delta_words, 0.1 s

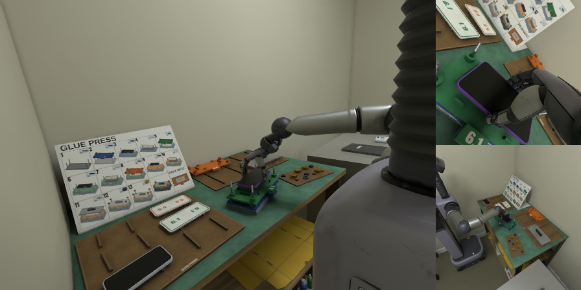R 101 289 655, -6 100 -8, -82 0 57, 67, tips 13 -1 105, 17 78 106, 3 78 106, -10 78 102. Base. Camera 366, -2 24 97, 100 10 0

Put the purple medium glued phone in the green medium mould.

R down 2 away 1 tipaway 0 close 15t501524500i500488501m500492499r500497500 B500500500
